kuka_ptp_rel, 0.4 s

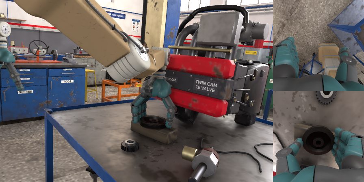R joints 34 40 56 -144 95 98, 570 -526 78, 0 1 -100, 34 94 1, 108, tips 0 -69 181, 43 66 184, 14 66 184, -14 66 184, -43 66 184. L joints 50 13 59 15 -107 98, 653 241 144, 0 0 -100, 0 -100 0, 156, tips 0 97 180, 43 -93 183, 14 -93 183, -14 -93 183, -43 -93 183. Torso joints 678. Camera -330 -543 379, 97 11 -20, 12 -99 7

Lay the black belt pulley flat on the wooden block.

R: PTP_REL {A1 0.07, A2 -0.02, A3 -0.32, A4 -0.03, A5 -0.19, A6 -0.15}
R: GRIP(121.1)
R: SET_thumb({thumb_x 0.0, thumb_y -35.1, thumb_z 0.3})
R: SET_index({index_x 0.0, index_y 18.3, index_z -0.4})
R: SET_middle({middle_x 0.0, middle_y 19.8, middle_z -0.4})
R: SET_ring({ring_x 0.0, ring_y 18.4, ring_z -0.4})
R: SET_little({little_x 0.0, little_y 18.4, little_z -0.4})
L: PTP_REL {A1 -0.01, A2 -0.02, A3 0.06, A4 -0.02, A5 -0.06, A6 0.02}
